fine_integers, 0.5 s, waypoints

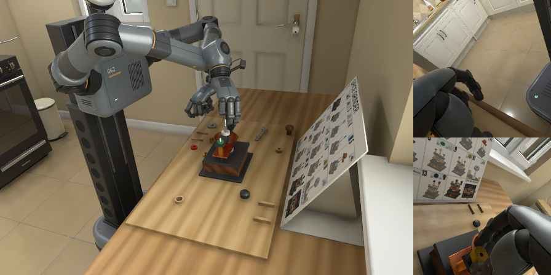R 590 -27 153, 1 -13 -99, 70 -70 10, 19, tips 16 29 123, 25 66 124, 6 64 124, -14 43 56. L 378 119 52, 0 1 -100, 33 94 1, 30, tips 17 -15 108, 27 -78 109, 6 -44 74, -13 -40 66. Base. Camera 1004 -778 610, -48 71 -52, 85 53 -7
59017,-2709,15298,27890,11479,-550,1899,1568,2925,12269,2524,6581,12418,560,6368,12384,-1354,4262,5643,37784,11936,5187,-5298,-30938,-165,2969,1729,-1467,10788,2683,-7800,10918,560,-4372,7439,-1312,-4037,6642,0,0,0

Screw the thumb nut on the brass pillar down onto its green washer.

59360,-2481,15468,28164,10472,-341,347,1901,3970,12066,2431,5966,12245,560,5989,12226,-1341,4248,5659,37793,12007,5190,-5291,-30930,-137,3004,1732,-1416,10835,2651,-7808,10912,560,-4374,7450,-1332,-4032,6619,13,1,7
